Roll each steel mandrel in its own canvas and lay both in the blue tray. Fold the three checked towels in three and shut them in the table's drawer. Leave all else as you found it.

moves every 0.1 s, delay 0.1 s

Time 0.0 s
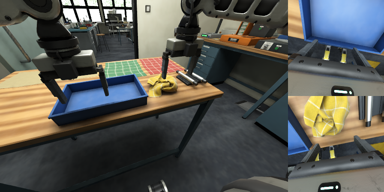C538 R534545339500600500595500530110e594501301 L456548307500600500595500530110e399503264 E482539

hold
E508499
E529498
E560496
E593494
E621493
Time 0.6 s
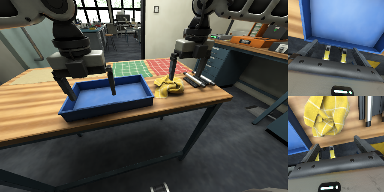C538 R545546335500600500598500520110e601501291 L464548311500600500598500520110e403503273 E488539

E641491
E650491
E648490
E635491
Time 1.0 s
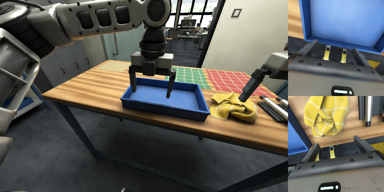C536 R595546294500600500594500465110e619502227 L514549318500600500594500465110e442504318 E520537

E612493
E580495
E546497
hold
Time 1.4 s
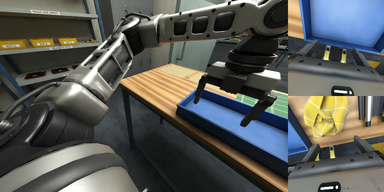C534 R616547238500600500564500423110e603503168 L557550299500600500564500423110e495505335 E550535

hold
hold
hold
hold
hold
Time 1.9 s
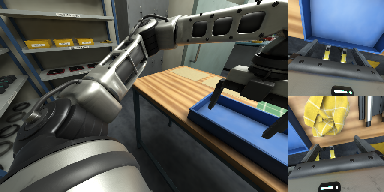C534 R616547230500600500558500419110e598503160 L562550295500600500558500419110e503505335 E554534

R500500500500501500500
R501500499500502500500
R502500499500503500500
R503500498500505500497
R504500498500507500500
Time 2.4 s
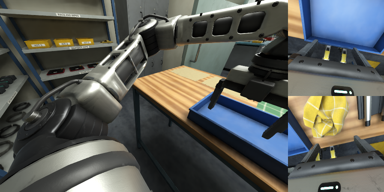C534 R617547229500600500554500416108e598503160 L562550295500600500558500419110e503505335 E554534

R505500497500508500496
R506500496500509500500
R507500496500511500500
R507500496500512500500
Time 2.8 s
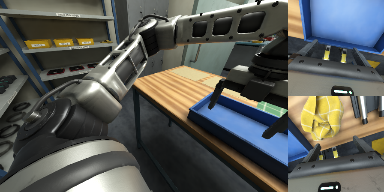C534 R619547228500600500544500410104e598503160 L562550295500600500558500419110e503505335 E554534

R508501496500513500495
R509501495500514500500
R509500495500515500496
R509500494500516500500
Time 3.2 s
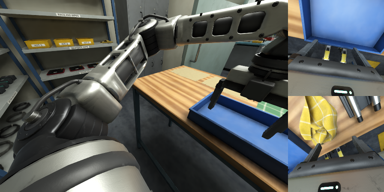C534 R623547226500600500525500403095e598504159 L562550295500600500558500419110e503505335 E554534

R510500494500517500497e498497498
R510500494500517500500
R510500495500517500496
R510500494500518500500
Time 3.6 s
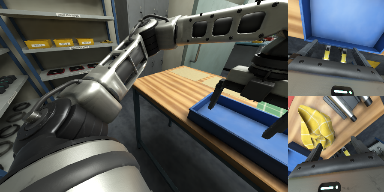C534 R627547223500600500497500400088e598504158 L562550295500600500558500419110e503505335 E554534

R511501494500518500497
R511500494500519499500
R511500494500519499496
R510500494500519500500
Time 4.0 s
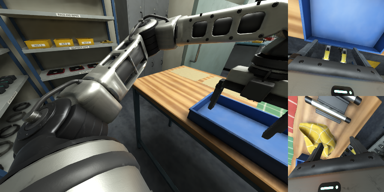C534 R631548221500600500472500404081e598504158 L562550295500600500558500419110e503505335 E554534

R510501494500518500497
R510501494500518500500
R510500494500518500497e499497501
R510500494500518500500e499496502
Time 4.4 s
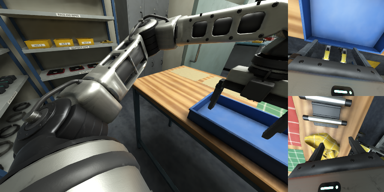C533 R636548218500600500444500417075e598504158 L562550295500600500558500419110e503505335 E554534

R510500495500518500497
R509501495500517500500
R508501495500516500500
R508500495500515500500
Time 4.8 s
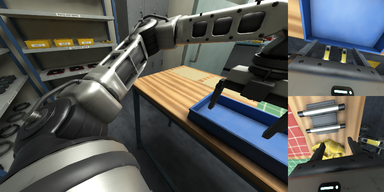C534 R640548216500600500425500434072e598504158 L562550295500600500558500419110e503505335 E554534

R508500496500515500495
R507501496500514500500
R507501496500514500500
R507501496500515500500
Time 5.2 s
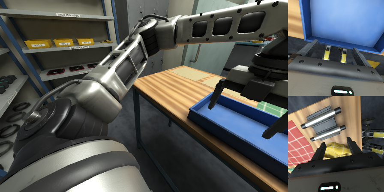C534 R644548214500600500412500452067e598504159 L562550295500600500558500419110e503505335 E554534

R507501497499515500496
R507502496499516500500
R507502496500516500497
R508502496500516500500e498497501
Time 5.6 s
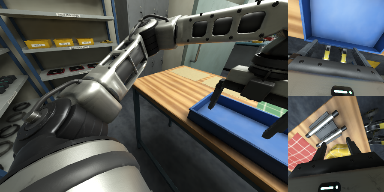C534 R646549212500600500404500472060e598504159 L562550295500600500558500419110e503505335 E554534

R508502496500517500500
R508502497500517499500
R508503496500517499495e503507500
R507503496500517500500
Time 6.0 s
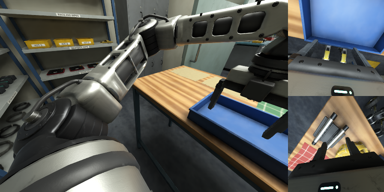C534 R650550211500600500400500497055e598503160 L562550295500600500558500419110e503505335 E554534

R507503496500517500500
R507503496500517500500
R507503496500517500495
R507503497500517500500
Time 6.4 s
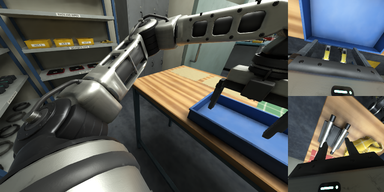C534 R653551209500600500403500523050e600505161 L562550295500600500558500419110e503505335 E554534

R507503497500516500500
R507503497500515500500
R507503496500515500496
R506503497500515500500
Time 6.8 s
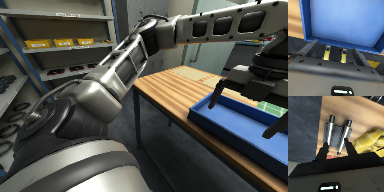C534 R656552207500600500412500548046e600506162 L562550295500600500558500419110e503505335 E554534

R505504497500514500500
R505503497500512500500
R505502497500511500500
R505502498500511499500
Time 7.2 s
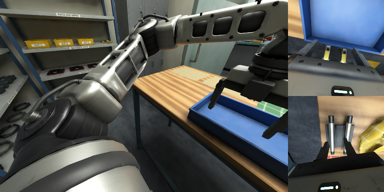C534 R658553206500600500423500564046e601506163 L562550295500600500558500419110e503505335 E554534

R504502498500510499497
R504502498500509500500
R503502499500508500500
R502502499500506500500
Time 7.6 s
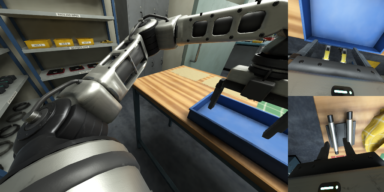C533 R660554205500600500432500573043e601507164 L562550295500600500558500419110e503505335 E554534

R502501499500505500500
R502501499
R501501500500502500500
R500500500
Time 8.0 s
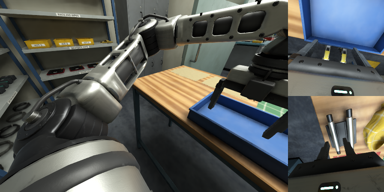C534 R661555205500600500436500577043e601507164 L562550295500600500558500419110e503505335 E554534

hold
hold
R501503499
R501507498500501500500e503506498
R502511497e503509496
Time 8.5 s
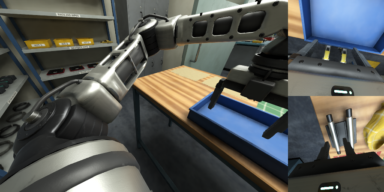C534 R661555205500600500437500578043e601507164 L562550295500600500558500419110e503505335 E554534

R502512497500501500500e502509496
R501512498500501500500
R500512500
R500511500
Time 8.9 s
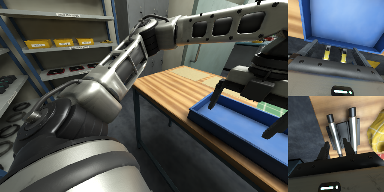C534 R661560204500600500438500579043e602511162 L562550295500600500558500419110e503505335 E554534

R500511500
R500509500
R500506500
R500503500
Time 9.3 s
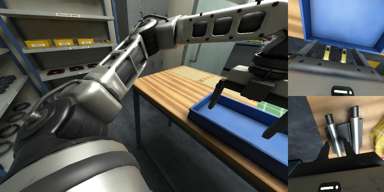C534 R661565204500600500438500579043e603512162 L562550295500600500558500419110e503505335 E554534

hold
hold
R501500500500500500487
hold
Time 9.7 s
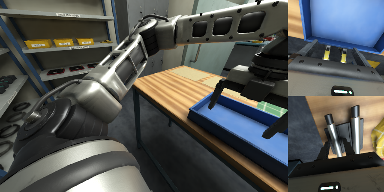C534 R661566204500600500438500579043e603513162 L562550295500600500558500419110e503505335 E554534

R500500500
hold
R500500500500500500481
hold
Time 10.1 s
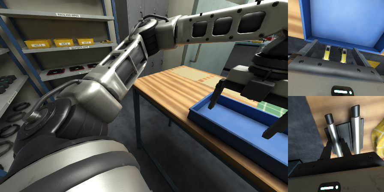C534 R661566204500600500438500579030e603513162 L562550295500600500558500419110e503505335 E554534

R500500500
hold
R500500500500500500490
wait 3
R500496500
R500493500
R499487500
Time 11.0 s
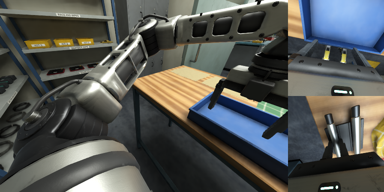C534 R661565204500600500438500579021e603513162 L562550295500600500558500419110e503505335 E554534

R499482501500499500500
R499479501500498500500
R498479501500498500500
R498482500500498500500
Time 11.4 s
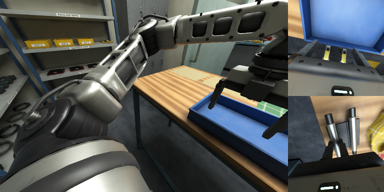C534 R661558204500600500437500577021e602511163 L562550295500600500558500419110e503505335 E554534

R498486501500498500500
R497490502500497500500
R495492502500496500500
R492493504500494500500
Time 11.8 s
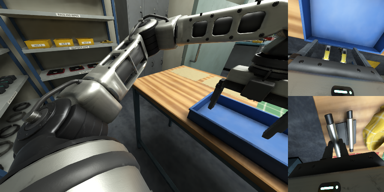C534 R660553204500600500434500575021e602509163 L562550295500600500558500419110e503505335 E554534

R490493505500492500500
R488493507500490500500
R485494509500489500500
R482494511500487500500
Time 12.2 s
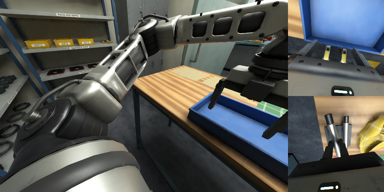C533 R655551207500600500425500566021e601508162 L562550295500600500558500419110e503505335 E554534

R481494511500486500500
R479494512500485500500
R478494513500484500500
R476495514500482500500e497495497
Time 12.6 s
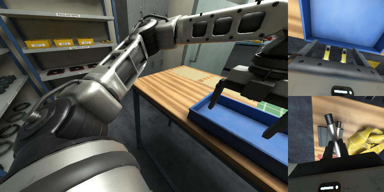C533 R647549212500600500412500548021e600507159 L562550295500600500558500419110e503505335 E554534

R475495515501482500500e497495497
R474494516501482500500e498496499
R475495516500481501500e499497501
R474495516500481501500e499496502
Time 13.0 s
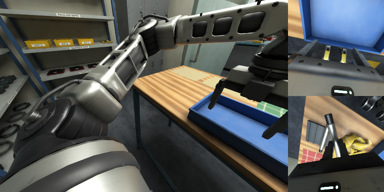C534 R635547219500600500402500519021e598505158 L562550295500600500558500419110e503505335 E554534

R473496516500481500500
R474495516500481500500
R474496516500482500500
R475496515500482500500
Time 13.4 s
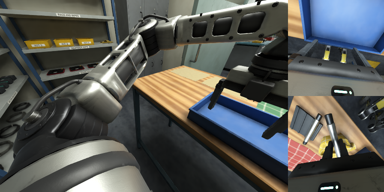C534 R625546225500600500400500494021e598504159 L562550295500600500558500419110e503505335 E554534

R476496514500483500500
R477496514500483500500
R477497514500484501500
R479497513500485501500e499494508
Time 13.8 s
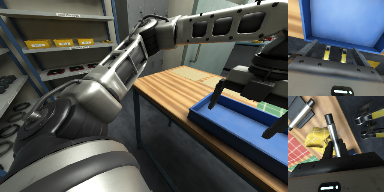C534 R615545232500600500405500468021e599502162 L562550295500600500558500419110e503505335 E554534

R481498512500487500500e499494507
R483497510500488500500e499495506
R485497509500489500500e500496506
R488497508500491500500e500497505
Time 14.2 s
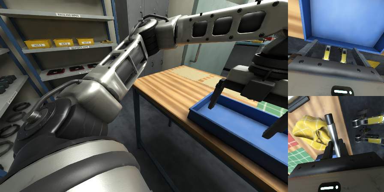C534 R606544237500600500414500449021e598500166 L562550295500600500558500419110e503505335 E554534

R490498506500494500500e500498504
R493499504500496500500e500498503
R496499503500497500500
hold
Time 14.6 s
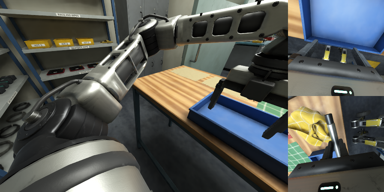C534 R603544239500600500418500443021e599499168 L562550295500600500558500419110e503505335 E554534

hold
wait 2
B500500497
B500500491
B500500484
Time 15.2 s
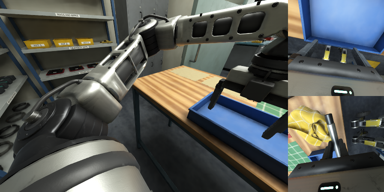C534 R603544239500600500418500442021e599499168 L562550295500600500558500419110e502505335 E554534

B500500477
R499498499 B500500470
B500500464
L500500499 B500500458
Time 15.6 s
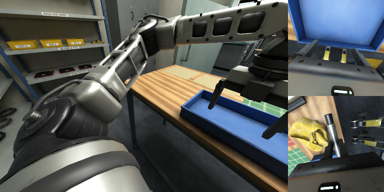C534 R603544239500600500418500442021e599499169 L562550295500600500558500419110e501505335 E554534

B500500452
B500500447
R500499499 B500500442
B500500437
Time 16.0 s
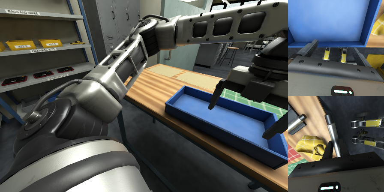C534 R603544239500600500418500442021e600499170 L562550294500600500558500419110e500505335 E554534

L501500500 B500500432
B500500429
B500500425
B500500422
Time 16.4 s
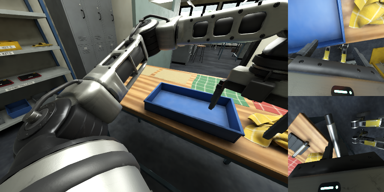C534 R603544239500600500418500442021e600499170 L562550294500600500558500419110e500505335 E554534

B500500420
B500500418
B500500416
L500499499 B500500415
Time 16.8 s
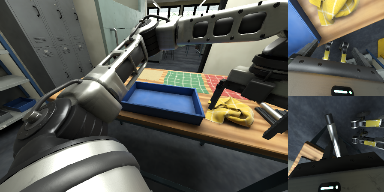C534 R603544239500600500418500442021e600499171 L562550294500600500558500419110e499505335 E554534

B500500415
B500500415
B500500416
B500500417
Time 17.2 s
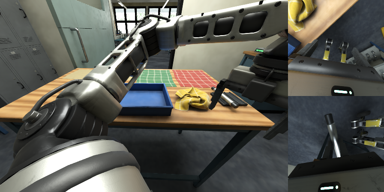C534 R603544239500600500418500442021e600499171 L562550294500600500558500419110e499505335 E554534

B500500419
B500500421
L499500500 B500500424
B500500427
